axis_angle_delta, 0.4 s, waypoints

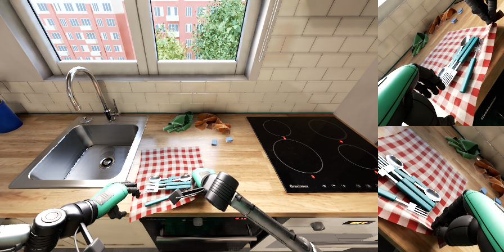R 336 -31 207, -3 3 -100, 98 20 -2, 0, tips 13 42 125, 22 48 125, 3 51 126, -13 47 122, -28 49 110. L 294 200 205, 18 -13 -98, -87 44 -22, 46, tips 15 -16 124, 21 -77 126, 4 -76 125, -13 -77 122, -28 -79 109. Base. Head 0 39. Camera 89 1 714, 77 0 -64, 0 -100 0

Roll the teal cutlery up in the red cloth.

right position: 0.1 0.0 0.0; thumb: 0.5 2.9 -1.4; index: -0.3 -1.4 -0.7; middle: 0.2 -0.8 -0.4; ring: 0.0 0.0 0.0; little: 0.0 0.0 0.0
left position: -2.1 1.0 -0.5; rotation: -0.28 -0.60 -0.75 13.2; gripper: 4.5; thumb: 0.0 -0.1 0.0; index: 0.0 0.0 0.0; middle: 0.0 0.0 0.1; little: 0.0 0.0 0.0
base: 0.0 0.0 0.0
head: 0.1 0.1
